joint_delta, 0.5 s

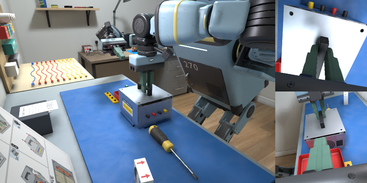R joints 105 59 -64 114 -47 52 -48, 466 -110 198, -1 93 -37, 100 1 0, 0. L joints 142 28 -100 106 -71 85 -14, 466 94 125, 0 0 -100, 100 1 0, 13. Torso joints 357. Base. Camera 768 583 365, -44 -80 -40, -88 48 -1

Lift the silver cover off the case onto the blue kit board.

L518499513488522519493487 B500500500
